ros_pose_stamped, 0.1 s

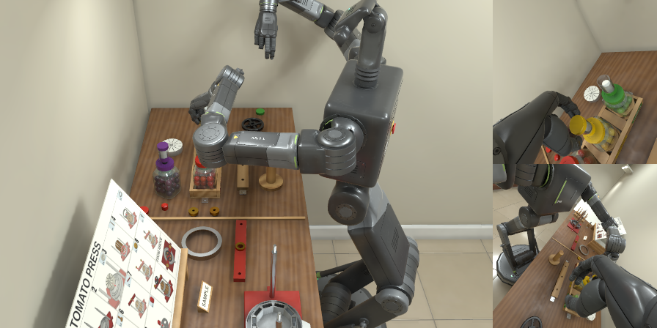R 371 -315 373, 2 0 -100, -29 96 0, 26, tips 15 26 124, 23 67 125, 7 67 125, -10 40 65, -21 39 59. L 511 -58 208, 0 3 -100, -100 9 0, 37, tips 6 -20 124, 24 -70 125, 8 -73 127, -10 -43 56, -22 -42 51. Base. Camera -139 1238 1191, 28 -73 -63, -93 -36 0
right_pose: {position: {x: 0.3708, y: -0.3150, z: 0.3728}, orientation: {x: -0.144, y: 0.989, z: 0.000, w: 0.011}}
right_gripper: {position: 0.0262}
right_thumb: {thumb_x: 0.0148, thumb_y: 0.0259, thumb_z: 0.1240}
right_index: {index_x: 0.0234, index_y: 0.0671, index_z: 0.1254}
right_middle: {middle_x: 0.0068, middle_y: 0.0672, middle_z: 0.1249}
right_ring: {ring_x: -0.0095, ring_y: 0.0397, ring_z: 0.0654}
right_little: {little_x: -0.0213, little_y: 0.0389, little_z: 0.0595}
left_pose: {position: {x: 0.5107, y: -0.0577, z: 0.2085}, orientation: {x: -0.675, y: 0.737, z: 0.010, w: 0.011}}
left_gripper: {position: 0.0369}
left_thumb: {thumb_x: 0.0065, thumb_y: -0.0198, thumb_z: 0.1238}
left_index: {index_x: 0.0240, index_y: -0.0704, index_z: 0.1255}
left_middle: {middle_x: 0.0085, middle_y: -0.0731, middle_z: 0.1266}
left_ring: {ring_x: -0.0098, ring_y: -0.0433, ring_z: 0.0563}
left_little: {little_x: -0.0222, little_y: -0.0420, little_z: 0.0513}
base: {forward: 0.0000, left: 0.0000, turn_left: 0.000}

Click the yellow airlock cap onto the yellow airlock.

right_pose: {position: {x: 0.3704, y: -0.3149, z: 0.3730}, orientation: {x: -0.144, y: 0.989, z: 0.000, w: 0.012}}
right_gripper: {position: 0.0265}
right_index: {index_x: 0.0234, index_y: 0.0670, index_z: 0.1254}
right_middle: {middle_x: 0.0068, middle_y: 0.0673, middle_z: 0.1249}
right_ring: {ring_x: -0.0096, ring_y: 0.0400, ring_z: 0.0648}
right_little: {little_x: -0.0215, little_y: 0.0391, little_z: 0.0600}
left_pose: {position: {x: 0.5104, y: -0.0575, z: 0.2088}, orientation: {x: -0.676, y: 0.737, z: 0.006, w: 0.010}}
left_gripper: {position: 0.0474}
left_thumb: {thumb_x: 0.0128, thumb_y: -0.0161, thumb_z: 0.1243}
left_index: {index_x: 0.0234, index_y: -0.0777, index_z: 0.1254}
left_middle: {middle_x: 0.0069, middle_y: -0.0769, middle_z: 0.1255}
left_ring: {ring_x: -0.0099, ring_y: -0.0423, ring_z: 0.0607}
left_little: {little_x: -0.0212, little_y: -0.0389, little_z: 0.0549}
